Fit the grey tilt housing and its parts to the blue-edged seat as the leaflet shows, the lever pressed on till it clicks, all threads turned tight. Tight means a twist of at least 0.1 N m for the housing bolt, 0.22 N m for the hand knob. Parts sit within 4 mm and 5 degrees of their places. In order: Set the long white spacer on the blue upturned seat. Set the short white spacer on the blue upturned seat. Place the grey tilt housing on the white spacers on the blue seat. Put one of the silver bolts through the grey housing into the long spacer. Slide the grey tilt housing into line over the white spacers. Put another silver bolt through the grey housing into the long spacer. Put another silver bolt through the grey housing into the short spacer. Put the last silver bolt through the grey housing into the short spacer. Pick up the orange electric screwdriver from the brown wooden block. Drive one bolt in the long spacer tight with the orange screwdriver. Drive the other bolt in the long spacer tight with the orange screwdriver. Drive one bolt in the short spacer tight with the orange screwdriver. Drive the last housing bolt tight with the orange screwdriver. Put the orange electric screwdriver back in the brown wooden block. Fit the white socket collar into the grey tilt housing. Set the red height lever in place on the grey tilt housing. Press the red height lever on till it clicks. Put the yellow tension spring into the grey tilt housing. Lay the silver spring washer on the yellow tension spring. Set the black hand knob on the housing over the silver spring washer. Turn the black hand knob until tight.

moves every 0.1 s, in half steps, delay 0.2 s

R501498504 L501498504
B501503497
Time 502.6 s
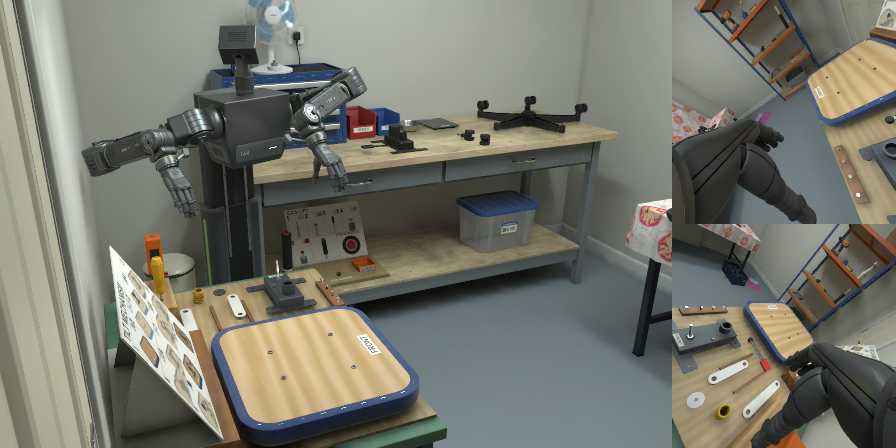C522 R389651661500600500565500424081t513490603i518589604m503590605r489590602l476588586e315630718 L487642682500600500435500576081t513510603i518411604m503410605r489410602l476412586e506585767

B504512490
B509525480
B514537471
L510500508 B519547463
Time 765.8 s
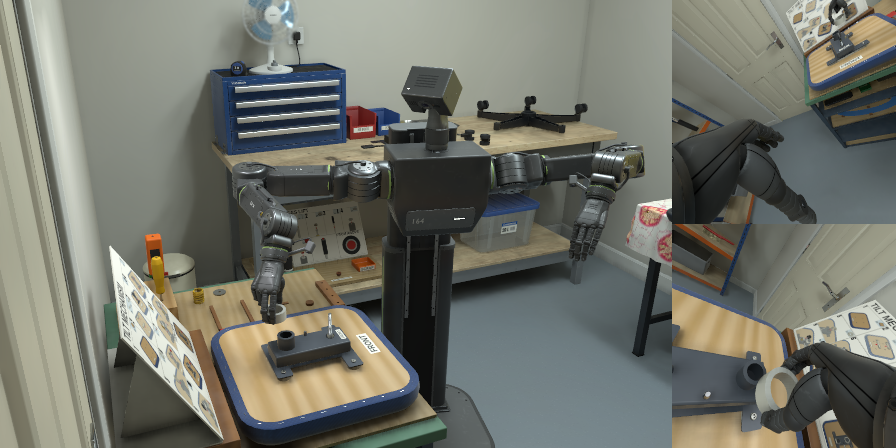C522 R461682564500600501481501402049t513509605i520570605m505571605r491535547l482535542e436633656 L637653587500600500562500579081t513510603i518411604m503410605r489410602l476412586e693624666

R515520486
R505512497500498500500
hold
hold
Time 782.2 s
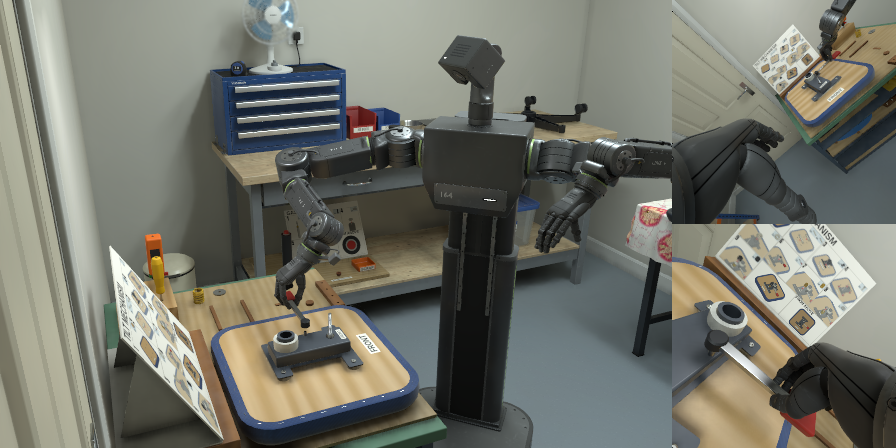C522 R466691593499600501407500463007t512528605i520548605m505548605r492535547l482535543e465626672 L610634553500600500593500537081t513510603i518411604m503410605r489410602l476412586e698605593

hold
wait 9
Re501494494
Re499476488
Re498462484
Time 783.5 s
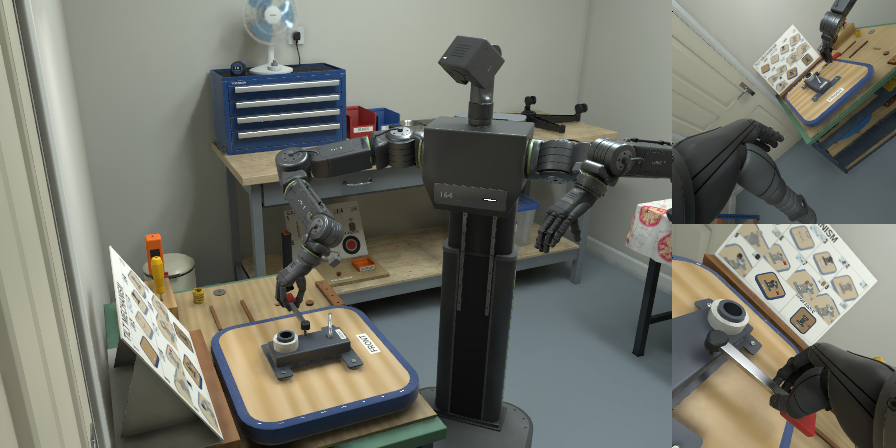C522 R466691593500600500407500463007t512528605i520548605m505548605r492535547l482535543e465626671 L610634553500600500593500537081t513510603i518411604m503410605r489410602l476412586e698605593

Re499456480
Re501452477
Re502448475 Le498496499
R499498502
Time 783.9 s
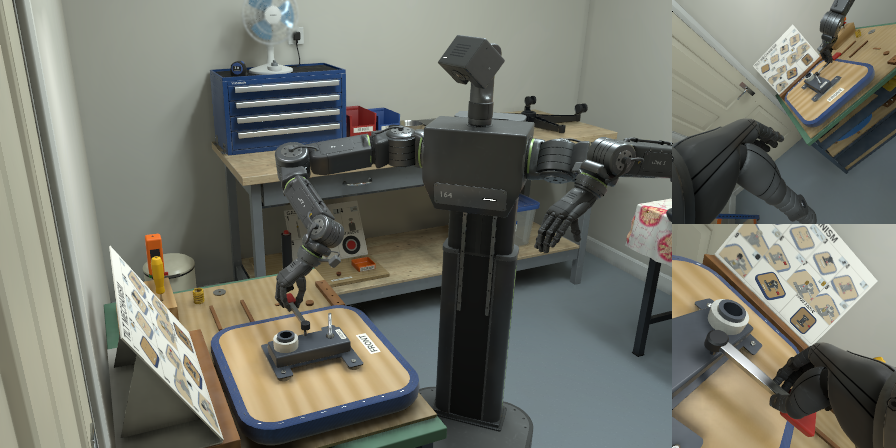C522 R466691593500600500407500463007t512528605i520548605m505548605r492535547l482535543e465620669 L610634553500600500593500537081t513510603i518411604m503410605r489410602l476412586e698605593

Rt502516494m499493497r499501500
hold
hold
hold
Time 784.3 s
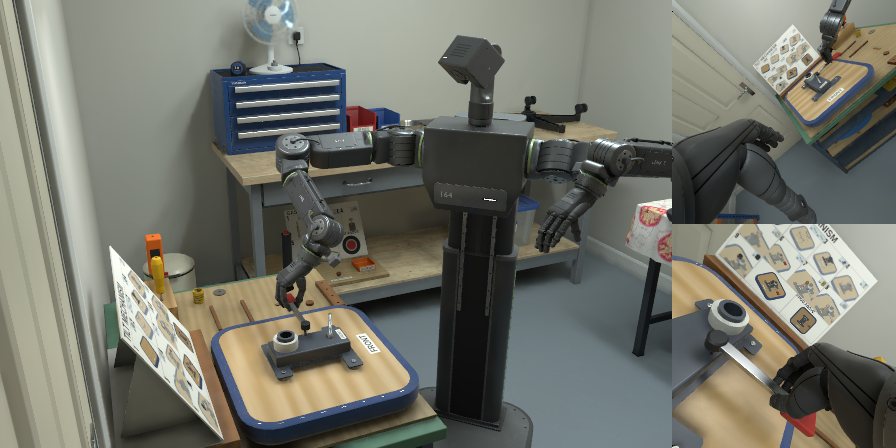C522 R466691593500600500407500463007t513529604i520548605m505548605r492536547l482535543e465615667 L610634553500600500593500537081t513510603i518411604m503410605r489410602l476412586e698604593

R501500504499500502500
R499502506499502502500
R499508506499502502500e500500492
R499510504
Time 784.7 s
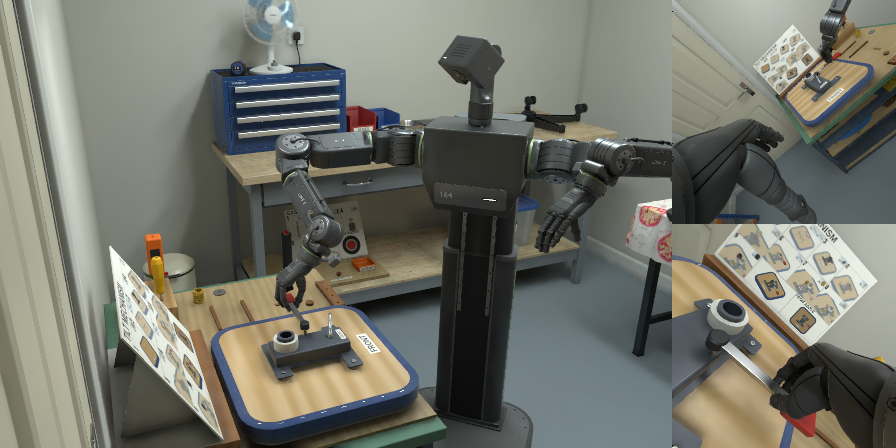C522 R466691593499600500407499464007t513529604i520548605m505548606r491536547l482535543e465615667 L610634553500600500593500537081t513510603i518411604m503410605r489410602l476412586e698604593

R500512502
R500512502
R502514501
R502516501
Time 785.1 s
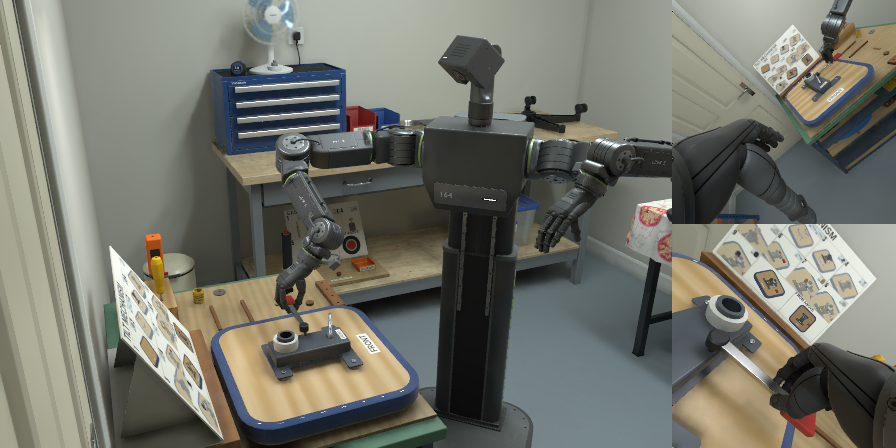C522 R466694593498600500407498464007t513529604i520548605m505548606r491536547l482535543e465616666 L610634553500600500593500537081t513510603i518411604m503410605r489410602l476412586e698604593

R502514501
hold
hold
hold
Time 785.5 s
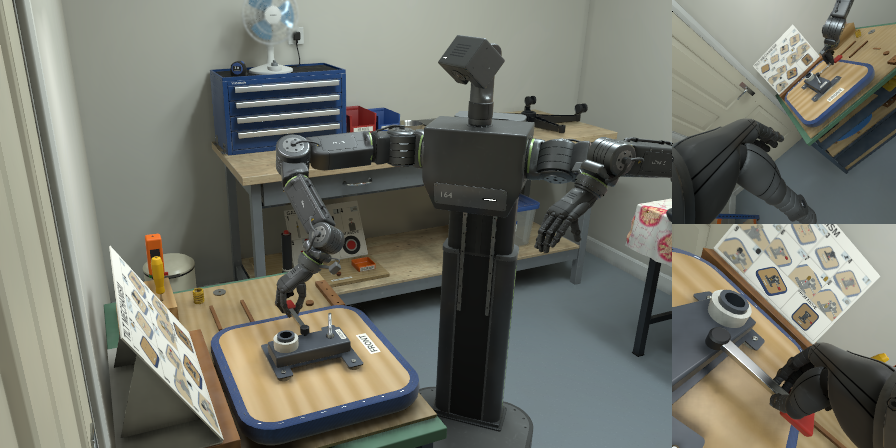C522 R466696593498600500407498464007t513529604i520548605m505549606r491536547l482535543e466617665 L610634553500600500593500537081t513510603i518411604m503410605r489410602l476412586e698604593

hold
R500498502500500502500
R500498502501500504500
R502500501503500505500
R502500500503500505500
R502500500503500505500
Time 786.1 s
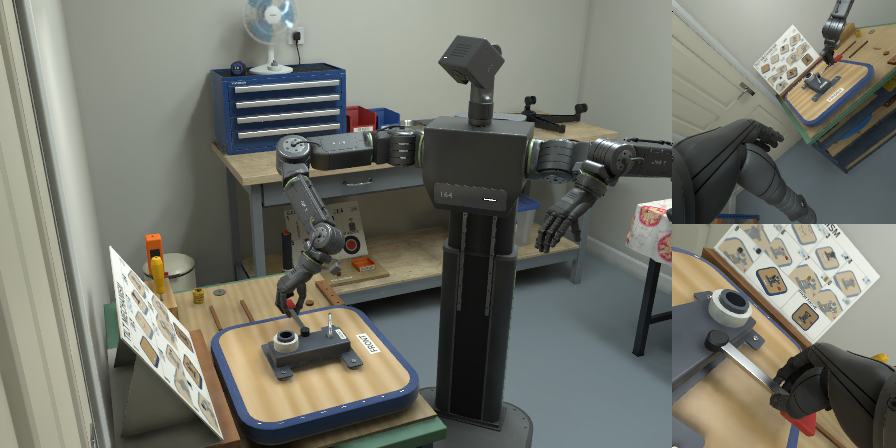C522 R466696593497600500407497464007t513529604i520548605m505549606r491536547l482535543e466617665 L610634553500600500593500537081t513510603i518411604m503410605r489410602l476412586e698604593

hold
hold
R500500502500500502500
hold
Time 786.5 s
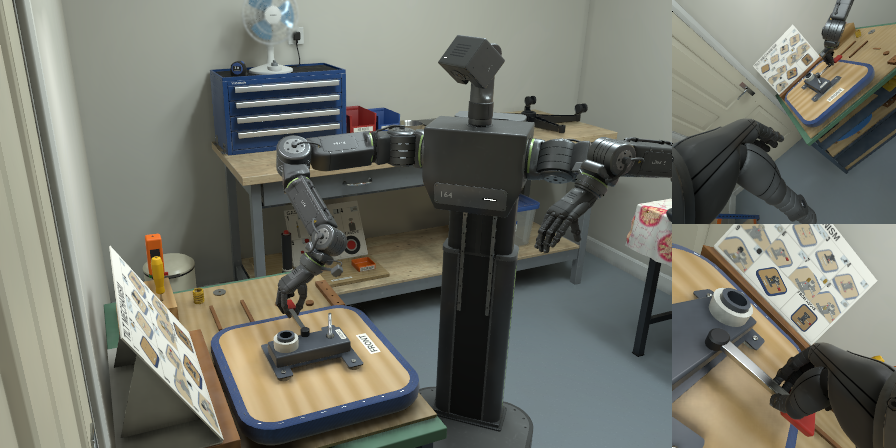C522 R466696593495600502407496464007t512529604i520548605m505549606r491536547l482535543e466617663 L610634553500600500593500537081t513510603i518411604m503410605r489410602l476412586e698604593

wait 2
Rt501508498i499496499m500496499
Rt500499500i500499500m500499500
R502500501i500501500m500501500
Rt500498500i500502500m500502500
Rt500498500i500503500m500503500
Rt500498500i500503500m500503500
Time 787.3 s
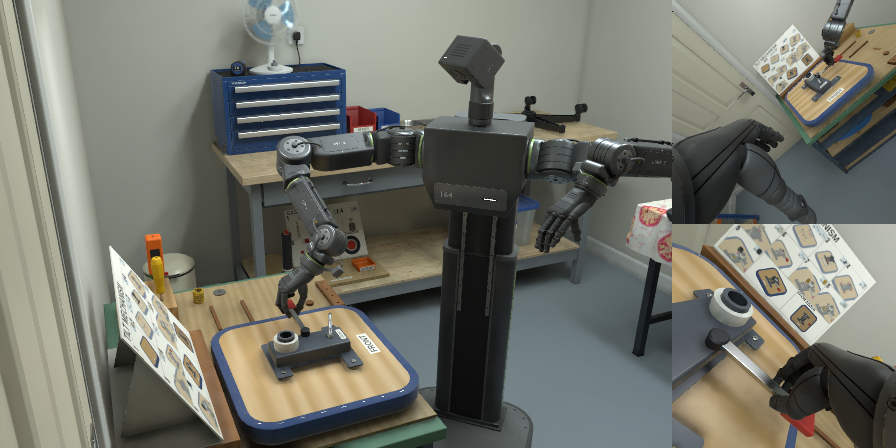C522 R466696593494600502407495464010t512527605i521549606m505550606r491536547l482535543e466617663 L610634553500600500593500537081t513510603i518411604m503410605r489410602l476412586e698604593

Rt500495500i500506500m500506500r500500501l500500502
Rt500496500m500505499r501497503l500499503
Rr500498505l501497504
Rr500499503l501498504
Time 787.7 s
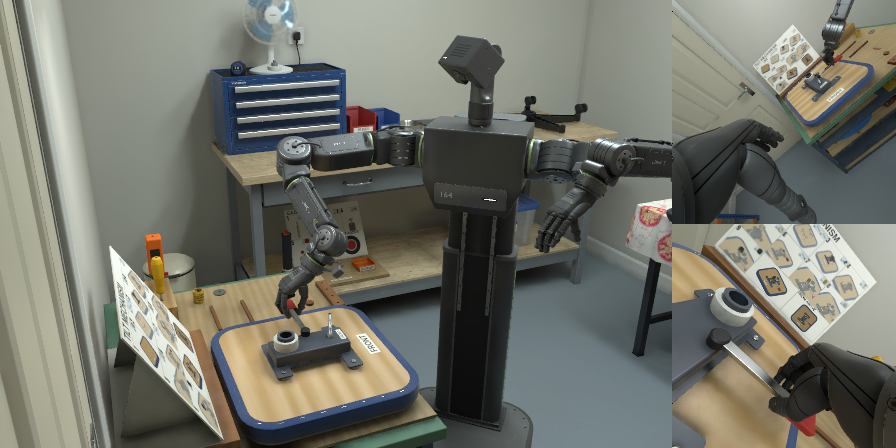C522 R466696593494600502407495464018t512524605i521554606m505554606r491536548l482535544e466617663 L610634553500600500593500537081t513510603i518411604m503410605r489410602l476412586e698604593

Ri499500500r500500502l500500503
Rr500500502l500500502
hold
Rr500500502l500500501
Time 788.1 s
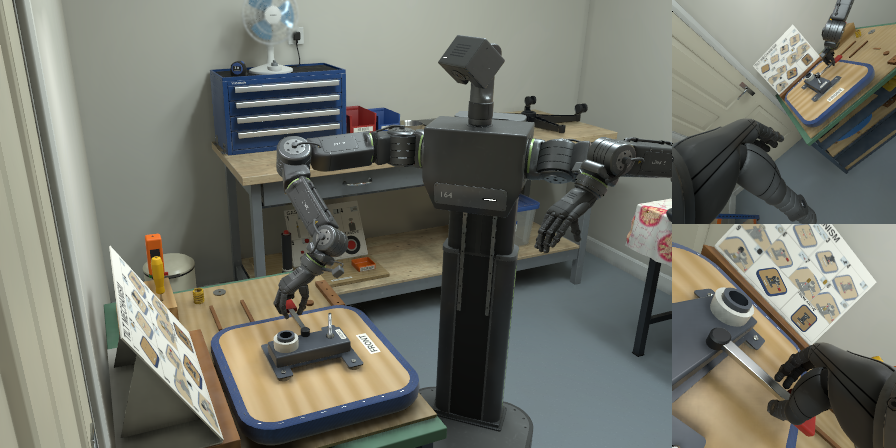C522 R466696593494600502407495464023t512522605i520557606m505557605r492534552l482533548e466617663 L610634553500600500593500537081t513510603i518411604m503410605r489410602l476412586e698604593

Rr500500502l500500501
hold
R500494502
R500486502r500500501
R500476502
R500464502
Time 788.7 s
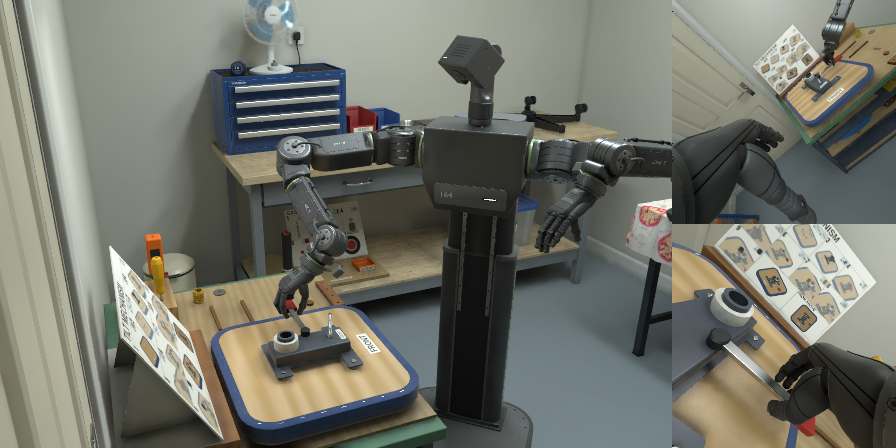C522 R466696593494600502407495464023t512522605i520556606m505557605r492534555l482533550e466617663 L610634553500600500593500537081t513510603i518411604m503410605r489410602l476412586e698604593

R500460502
R500464502
R500474502
R500484502
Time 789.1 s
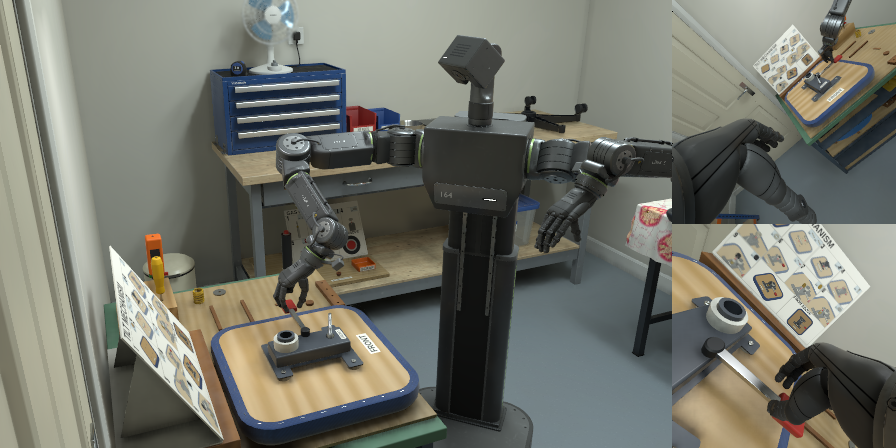C522 R466690593494600502407495464023t512522605i520556606m505557605r492534555l482533550e466615665 L610634553500600500593500537081t513510603i518411604m503410605r489410602l476412586e698604593

hold
hold
hold
Rt501500500i500501500
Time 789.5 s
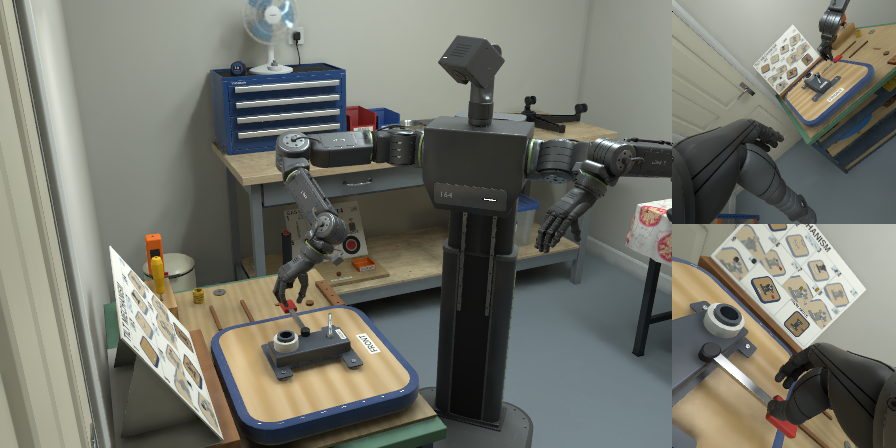C522 R466688593494600502407495464023t512522605i520556606m505557605r492534555l482533550e466614666 L610634553500600500593500537081t513510603i518411604m503410605r489410602l476412586e698604593

Rt513505500i501511501m501504501r500500501
Rt534521493i502530498m501520504r500500514l501498504
Rt542537480i503552485m500547498r497523541l498506524
Rt532549467i502550478m499558487r494566539l489536537
Rt504550462m498547482r494583515l483566521
Rt492533474i500515487r497566491l485561503
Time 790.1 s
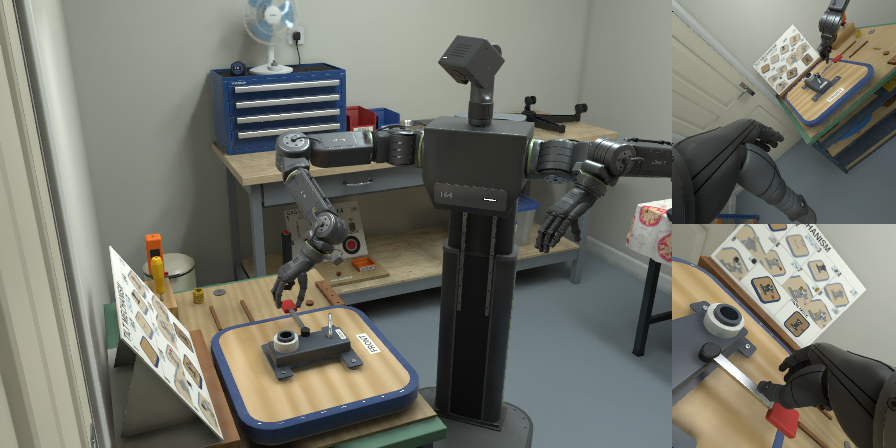C522 R466688593494600502407495464034t550545595i522595601m506588609r490539584l484533564e466614666 L610634553500600500593500537081t513510603i518411604m503410605r489410602l476412586e698604593

Rt490516487i499504497m499509493l493534491
Rt495503499i497492508m499499500r500510492l498509494
Rt497489507i492467521m499469513r500484509l499497502
Rt491477511i493440522m500428503r503440511l505471510
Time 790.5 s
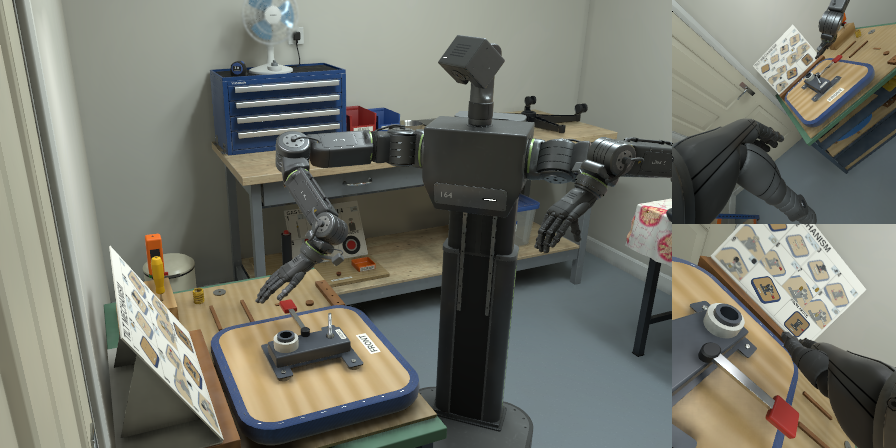C522 R466688593494600502407495464023t550585563i522618584m504623592r486617587l465596579e466614666 L610634553500600500593500537081t513510603i518411604m503410605r489410602l476412586e698604593

Rt481465508i496434512m502421474r505419484l514442496
Rt474462498i499454502m502445459r505435462l515442472
Rt479472496i499478498m502480466r503471459l507464463
Rt486483495l504490475
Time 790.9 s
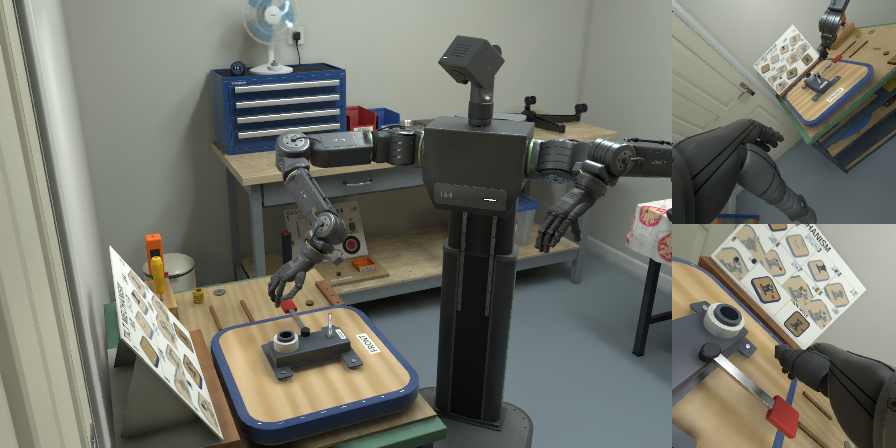C522 R466688593494600502407495464000t536560574i515557608m504546586r490547589l477554585e466614666 L610634553500600500593500537081t513510603i518411604m503410605r489410602l476412586e698604593

Ri500497499m500499496
Ri501497499r500500497l501500497
R505498495499494502500i500498499e501494496
R510496483493486506500t499500499e502494491
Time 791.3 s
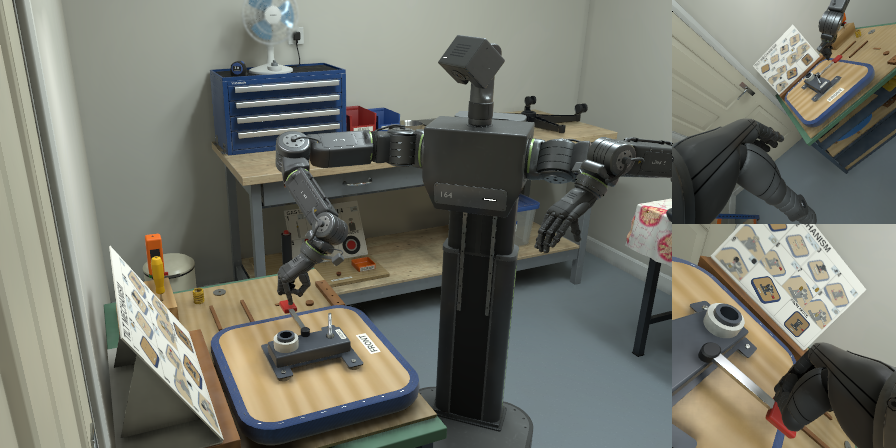C522 R466688593494600502407495464000t519538569i514542605m505537563r492534557l481532553e466614666 L610634553500600500593500537081t513510603i518411604m503410605r489410602l476412586e698604593

R518494465488472509500
R525494449480460513500
R532492435475448516500
R534494428471444517500i500501501
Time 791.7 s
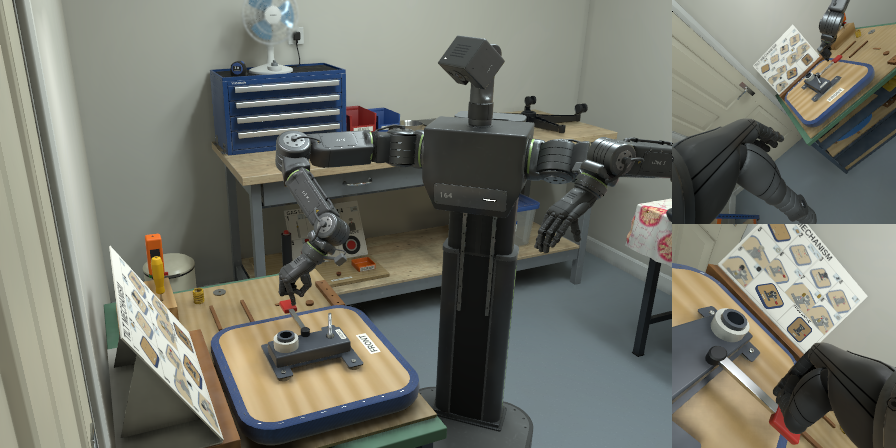C522 R468688589491600497411491456000t518537568i515539604m505536563r491534556l481532550e466614664 L610634553500600500593500537081t513510603i518411604m503410605r489410602l476412586e698605593

R534496430471444515500
R531500439472450513500e503512489
R524504455479462507500
R516508471484474504500
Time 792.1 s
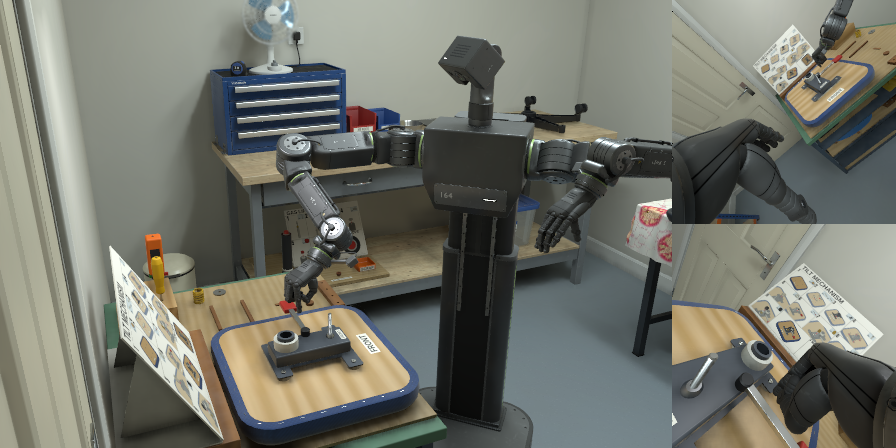C522 R473687577485597480429475434000t517537568i515539604m505536563r491534556l481532550e466616663 L610634553500600500593500537081t513510603i518411604m503410605r489410602l476412586e698605593

hold
hold
R500498500498498500500
hold
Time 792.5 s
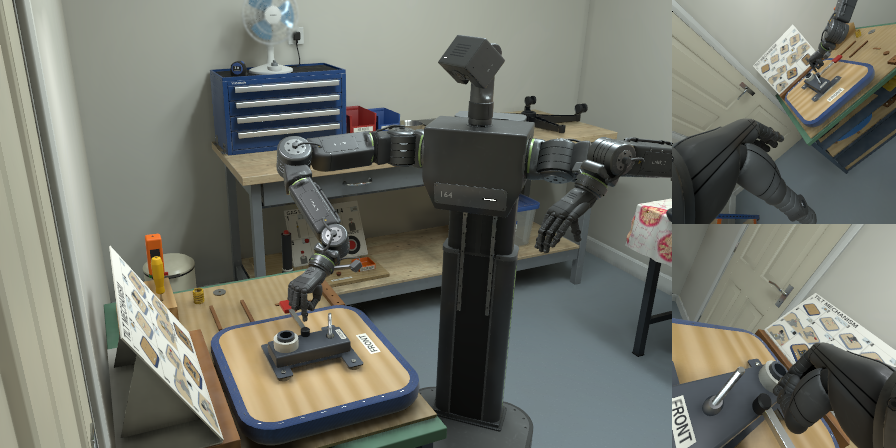C522 R475688571486594470440468427000t517537568i515540604m505536563r491534556l481532550e466617662 L610634553500600500593500537081t513510603i518411604m503410605r489410602l476412586e698604593

hold
R500508500
R500516500498500500500
R500522500
R500522502
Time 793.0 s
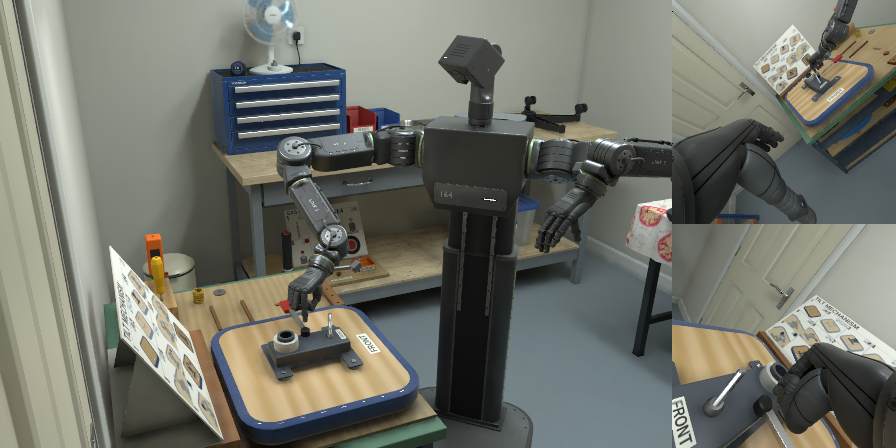C522 R475688571486594469440467427000t517537568i515540604m505536563r491534556l481532550e467618662 L611634553500600500593500537081t513510603i518411604m503410605r489410602l476412586e698604593

R500520502
R500518502
R499516502
R499516502
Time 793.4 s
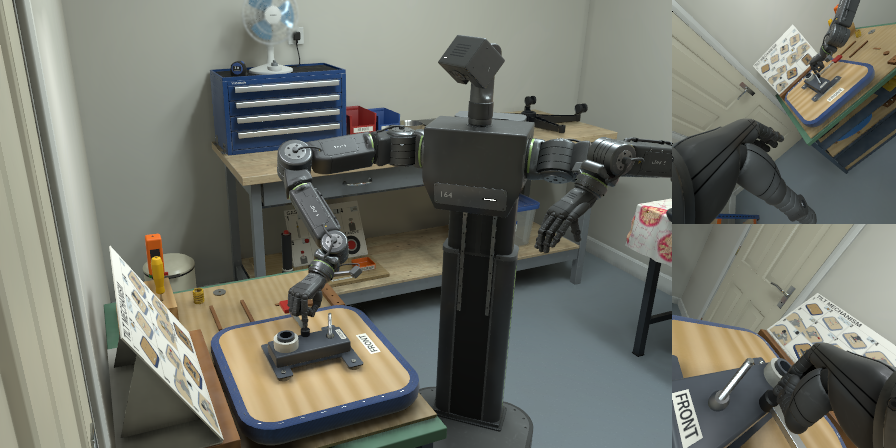C522 R475692571486594469440467427000t517537568i515540604m505536563r491534556l481532550e467620661 L610634553500600500593500537081t513510603i518411604m503410605r489410602l476412586e698604593

R501518504
R499522502
R499522502
hold
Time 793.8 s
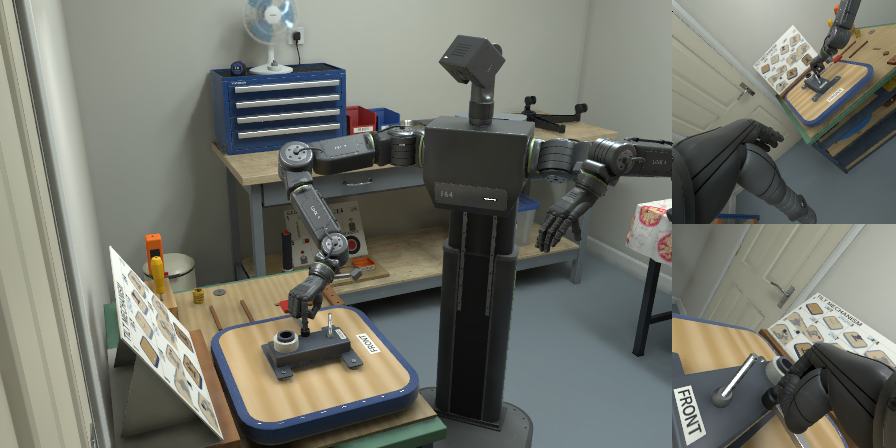C522 R475693571485594468441466427000t517537568i515541605m505536563r491534556l481532550e467621661 L611634554500600500593500537081t513510603i518411604m503410605r489410602l476412586e698604593

hold
R496520501i500499500
R496510501
R496500501i500498499
R496484501
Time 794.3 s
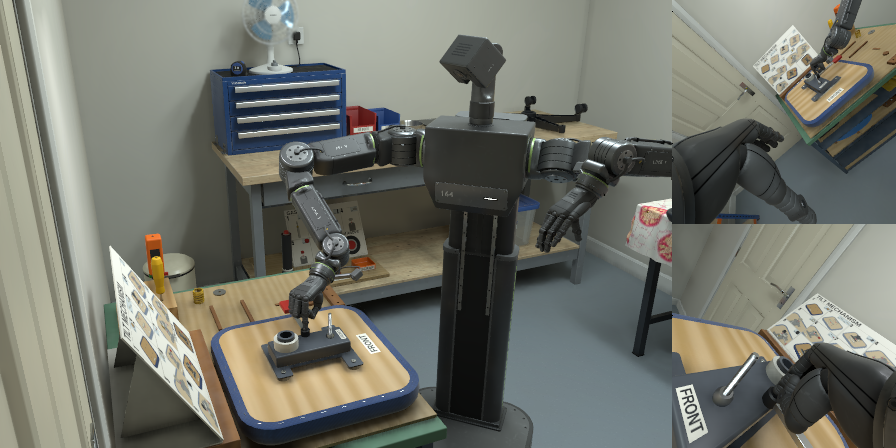C522 R475693571485593468441465427000t517537568i514541605m505536563r491534556l481532550e467621661 L611634553500600500593500537081t513510603i518411604m503410605r489410602l476412586e698604593

R498470500i500499500e497478505
R501458504
R503456505
R503470505
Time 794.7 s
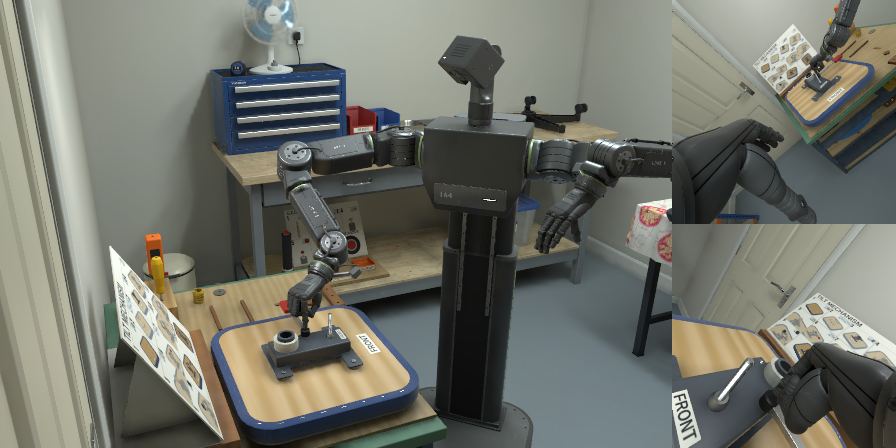C522 R475690571486594469440467427000t517537568i515538604m505536563r491534556l481532550e467618662 L610634553500600500593499537081t513510603i518411604m503410605r489410602l476412586e698605593

R500484502i500501500
hold
hold
hold
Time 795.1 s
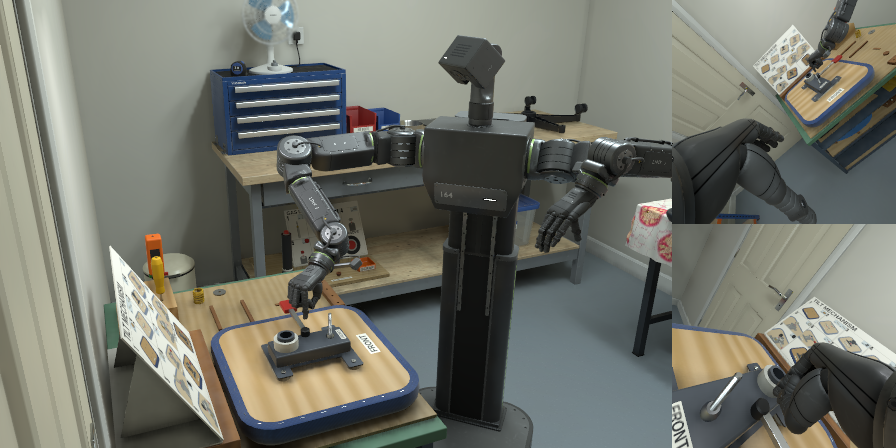C522 R475686571486594469440467427000t517537568i515538604m505536563r491534556l481532550e466617663 L611634553500600500593500537081t513510603i518411604m503410605r489410602l476412586e698604593

hold
R501500504
R500504502
R500508502500502500500
R500510502
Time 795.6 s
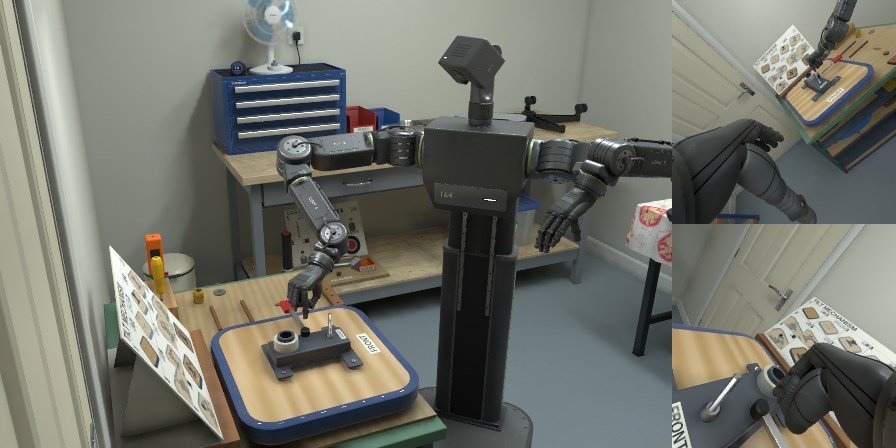C522 R475686571486594469440467427000t517537568i515538604m505536563r491534556l481532550e466617663 L611634553500600500593500537081t513510603i518411604m503410605r489410602l476412586e698604593

hold
hold
hold
hold
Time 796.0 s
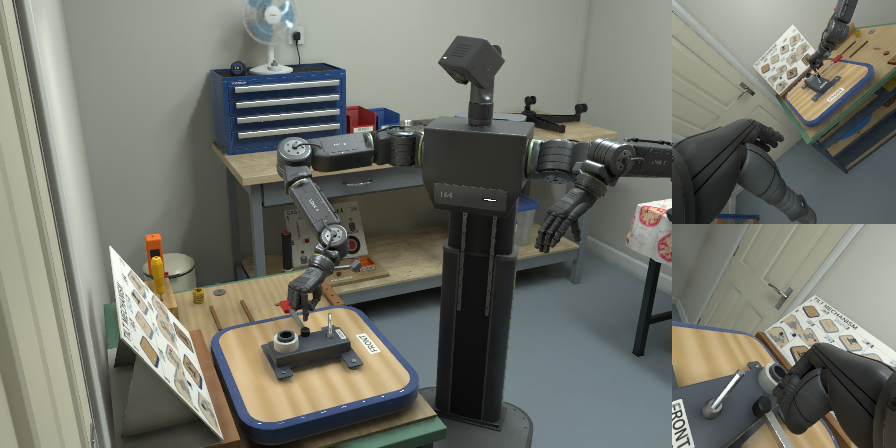C522 R475688571486594469440467427000t517537568i515538604m505536563r491534556l481532550e466617662 L610634553500600500593500537081t513510603i518411604m503410605r489410602l476412586e698604593

hold
R500508502
R500518502
R500524502
R500522502
R500520502
